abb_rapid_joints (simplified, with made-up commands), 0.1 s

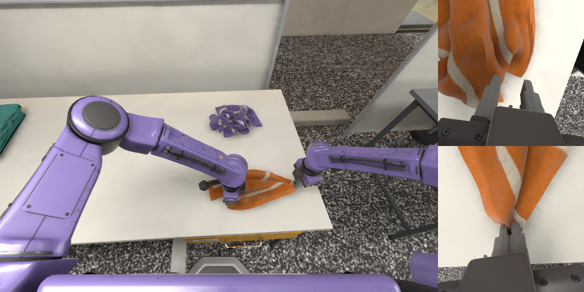R joints 101 56 40 102 -78 -56 -41, 446 -319 811, 0 0 -100, 98 19 0, 5. L joints 98 1 52 97 -69 -61 16, 377 -40 840, 0 0 -100, -100 5 0, 33. Torso joints 817. Base. Head 0 54. Camera 123 0 1523, 58 0 -81, 0 -100 0
T_ROB_R: MoveAbsJ [100.6,55.7,39.8,102.5,-77.9,-56.4,-41.2], v10, fine, tool0;
T_ROB_R: g_MoveTo 4.7;
T_ROB_L: MoveAbsJ [97.7,0.7,52.3,97.2,-69.3,-60.7,15.6], v10, fine, tool0;
T_ROB_L: g_MoveTo 32.6;
Set_torso [817.4];
Set_base [0.0,0.0,0.0];
Set_head [-0.1,54.4];

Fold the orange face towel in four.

T_ROB_R: MoveAbsJ [100.9,55.9,39.7,102.6,-77.8,-56.5,-41.2], v20, fine, tool0;
T_ROB_R: g_MoveTo 6.3;
T_ROB_L: MoveAbsJ [95.7,-0.8,52.5,97.7,-72.2,-61.0,10.7], v80, fine, tool0;
T_ROB_L: g_MoveTo 30.0;
Set_torso [816.0];
Set_head [-0.2,54.4];
